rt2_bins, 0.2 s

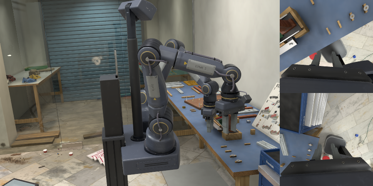R 299 -397 1088, 1 0 -100, -94 -34 -1, 30. L 351 -60 955, 0 1 -100, -59 -80 -1, 34. Base. Camera -147 -1337 1499, 10 97 -24, 99 -12 -6

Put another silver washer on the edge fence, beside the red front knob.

0 128 128 128 128 128 128 185 131 86 124 127 129 171 175 128 128 128
